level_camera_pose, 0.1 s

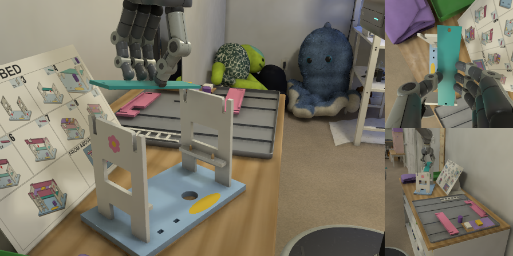R -71 158 637, -14 98 -16, -75 0 66, 25, tips 0 -26 176, 30 23 178, 0 23 178, -30 23 178. Base. Camera 429, 0 39 92, 100 -1 0
R482540409486598484425500566025t500500500i500500500m500500500r500500500 B500500500

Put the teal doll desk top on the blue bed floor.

R482542409489598487425500566010t500525489i500486495m500486495r500486495
